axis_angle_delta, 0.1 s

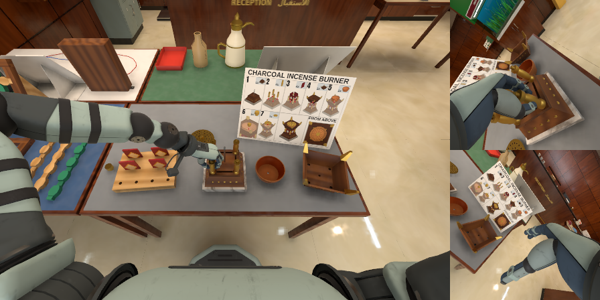R 305 -472 418, 0 0 -100, 100 0 0, 81, tips 13 -11 103, 20 89 104, 5 90 105, -9 34 55. L 422 47 131, 1 -7 -100, -17 98 -7, 14, tips 14 -28 103, 19 -54 105, 6 -54 105, -8 -36 47. Base. Head 0 55. Camera 125 0 657, 57 0 -82, 0 -100 0

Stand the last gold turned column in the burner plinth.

right position: 0.0 0.0 0.0; rotation: -0.93 -0.37 0.02 0.1; thumb: 0.0 0.0 0.0; index: 0.0 0.0 0.0; middle: 0.0 0.0 0.0; ring: 0.0 0.0 0.0
left position: 0.0 0.0 -0.1; gripper: 0.0; thumb: 0.1 -1.4 -0.5; index: -0.1 0.7 -0.2; middle: 0.0 0.7 -0.3; ring: 0.0 0.0 0.0
base: 0.0 0.0 0.0
head: -0.1 0.0
